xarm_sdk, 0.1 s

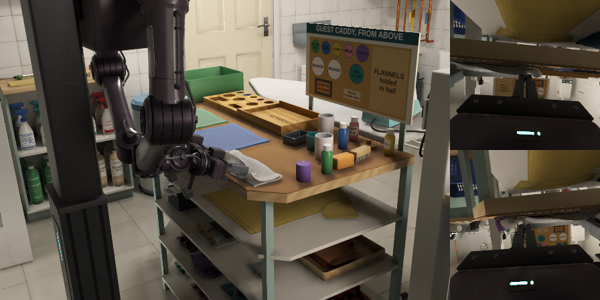R 323 -57 33, 94 1 -34, -1 100 0, 4. L 328 81 32, 94 0 -34, 0 100 0, 4. Base. Camera -284 -1102 528, 44 83 -34, 87 -48 -4
right.set_servo_cartesian([323.2, -57.5, 32.6, 179.6, 70.0, 179.9])
right.set_gripper_position(33)
left.set_servo_cartesian([327.8, 80.8, 32.1, -179.4, 69.9, -179.3])
left.set_gripper_position(33)
base.move(0.0, 0.0, 0.0)

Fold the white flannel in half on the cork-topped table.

right.set_servo_cartesian([323.2, -56.9, 31.1, 179.3, 69.8, 179.7])
right.set_gripper_position(26)
left.set_servo_cartesian([328.2, 81.1, 31.9, -179.3, 69.9, -179.2])
left.set_gripper_position(21)
base.move(0.0, 0.1, 0.0)
